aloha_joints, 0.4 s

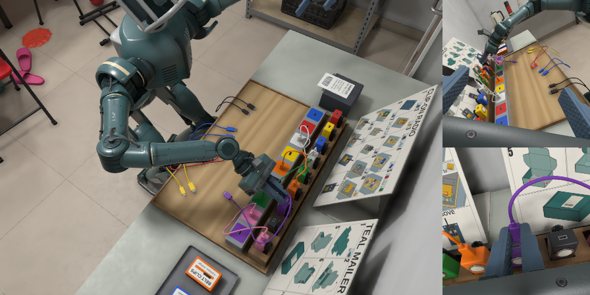R joints 111 51 -106 91 -127 47 60, 681 -288 136, 88 -1 -47, -1 -100 1, 12. L joints 110 58 -86 61 -11 96 -105, 477 287 305, -7 -98 -19, -77 18 -61, 110. Torso joints 204. Base. Camera 774 -768 1081, -29 47 -84, 85 53 0
[1.925, 1.020, -1.496, 1.061, -0.187, 1.679, -1.835, 1.00, 1.933, 0.884, -1.854, 1.588, -2.222, 0.817, 1.047, 0.11, 0.204, 0.000, 0.000, 0.000]

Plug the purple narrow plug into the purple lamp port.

[1.925, 1.019, -1.496, 1.061, -0.187, 1.679, -1.835, 1.00, 1.916, 0.884, -1.851, 1.614, -2.275, 0.824, 1.095, 0.00, 0.204, 0.000, 0.000, 0.000]
